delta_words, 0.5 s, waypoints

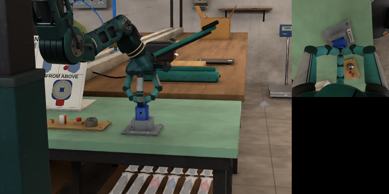R -17 308 1403, 0 100 0, -90 0 -43, 9, tips 0 -12 135, 11 7 135, -11 6 135. Base. Camera 393, 0 20 98, 100 2 0

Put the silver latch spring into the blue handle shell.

R down 2 tipaway 0 open 6t500497500i502501500m497502500 B500500500
